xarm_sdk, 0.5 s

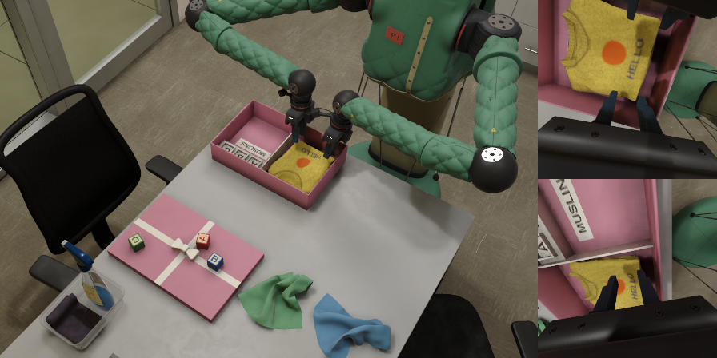R 496 -185 839, 14 10 -98, -99 0 -14, 34. L 495 -63 839, 14 -10 -99, -99 -1 -14, 35. Base. Camera 1670 473 2324, -51 -34 -79, -56 83 1
right.set_servo_cartesian([495.7, -184.6, 838.9, -171.6, 5.4, -89.5])
right.set_gripper_position(266)
left.set_servo_cartesian([495.5, -62.6, 839.1, -172.0, -5.8, -90.3])
left.set_gripper_position(271)
base.move(0.0, 0.0, 0.0)

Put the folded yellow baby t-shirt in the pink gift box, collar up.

right.set_servo_cartesian([542.9, -194.7, 853.9, -178.3, 2.7, -90.2])
right.set_gripper_position(306)
left.set_servo_cartesian([542.7, -53.9, 854.0, -177.9, -2.9, -90.3])
left.set_gripper_position(303)
base.move(0.0, 0.2, 0.0)
